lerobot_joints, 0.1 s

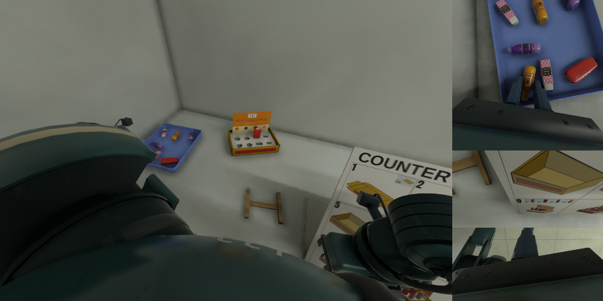R joints 98 28 -98 134 -88 82 -107, 269 -68 91, -1 0 -100, 54 -84 0, 0. L joints 92 139 -110 115 -93 44 -25, 188 599 21, 49 11 -87, 4 -99 -10, 23. Torso joints 330. Base. Head 42 44. Camera 91 55 462, 54 48 -69, 67 -74 0
{"right_j1.pos": 97.5, "right_j2.pos": 28.5, "right_j3.pos": -98.0, "right_j4.pos": 134.5, "right_j5.pos": -88.0, "right_j6.pos": 82.3, "right_j7.pos": -107.1, "right_grip.pos": 0, "left_j1.pos": 92.2, "left_j2.pos": 138.9, "left_j3.pos": -110.3, "left_j4.pos": 114.5, "left_j5.pos": -92.6, "left_j6.pos": 44.1, "left_j7.pos": -25.5, "left_grip.pos": 21, "t1.pos": 329.7, "forward.pos": 0.0, "left.pos": 0.0, "turn_left.pos": 0.0, "pan.pos": 41.9, "tilt.pos": 43.6}

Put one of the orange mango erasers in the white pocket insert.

{"right_j1.pos": 97.5, "right_j2.pos": 28.5, "right_j3.pos": -98.0, "right_j4.pos": 134.5, "right_j5.pos": -88.0, "right_j6.pos": 82.3, "right_j7.pos": -107.1, "right_grip.pos": 0, "left_j1.pos": 92.2, "left_j2.pos": 138.9, "left_j3.pos": -110.3, "left_j4.pos": 114.5, "left_j5.pos": -92.6, "left_j6.pos": 44.1, "left_j7.pos": -25.5, "left_grip.pos": 7, "t1.pos": 329.7, "forward.pos": 0.0, "left.pos": 0.1, "turn_left.pos": 0.0, "pan.pos": 41.8, "tilt.pos": 43.6}
